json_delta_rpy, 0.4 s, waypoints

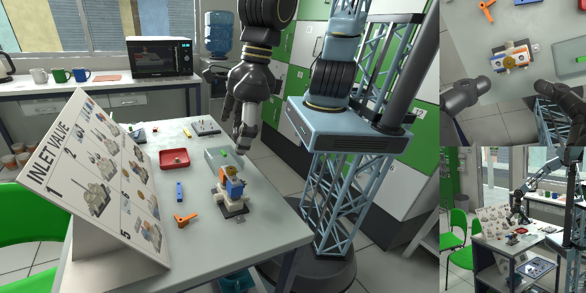R 411 382 180, 12 9 -99, 7 -99 -8, 60, tips 0 -43 167, 30 125 157, 0 40 169, -30 125 157. Camera 446 834 427, 2 -86 -50, -100 -4 2

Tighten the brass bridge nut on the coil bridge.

{"arm": {"position": {"x": -15.7, "y": -17.7, "z": 32.4}, "rotation": {"roll": 4.1, "pitch": -9.6, "yaw": 13.0}, "thumb": {"thumb_x": 0.0, "thumb_y": 0.4, "thumb_z": -0.3}, "index": {"index_x": 0.0, "index_y": -0.8, "index_z": 0.3}, "middle": {"middle_x": 0.0, "middle_y": -0.1, "middle_z": 0.1}, "ring": {"ring_x": 0.0, "ring_y": -0.4, "ring_z": 0.6}}}
